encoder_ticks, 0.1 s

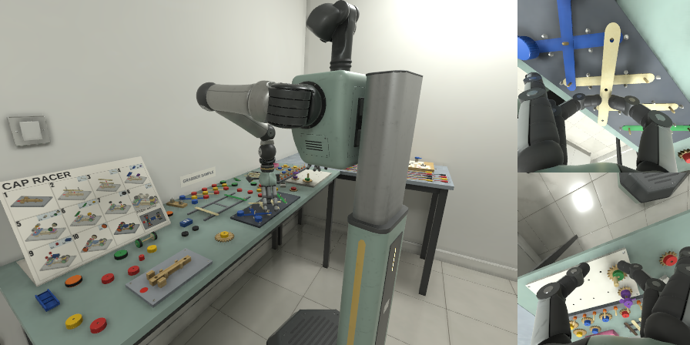R joints 114 90 -121 126 -84 -4 42, 348 -442 113, 1 0 -100, 11 99 0, 41, tips 0 -31 145, 23 102 129, 0 28 146, -23 102 129. L joints 98 6 -121 117 -61 -2 -21, 346 20 37, -5 4 -100, 78 -62 -7, 8, tips 0 15 129, 23 -92 138, 0 -10 131, -23 -83 143. Torso joints 743. Base. Camera -343 751 460, 69 -67 -27, -70 -71 -1
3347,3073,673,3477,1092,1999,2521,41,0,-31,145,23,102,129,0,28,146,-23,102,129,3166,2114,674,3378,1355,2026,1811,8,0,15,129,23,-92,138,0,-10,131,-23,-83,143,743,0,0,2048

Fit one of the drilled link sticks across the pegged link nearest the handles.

3347,3073,673,3477,1092,1999,2521,42,0,-31,145,23,103,130,0,29,147,-23,103,130,3159,2115,669,3371,1358,2021,1809,0,0,13,127,23,-92,138,0,-6,129,-23,-83,143,743,0,0,2048
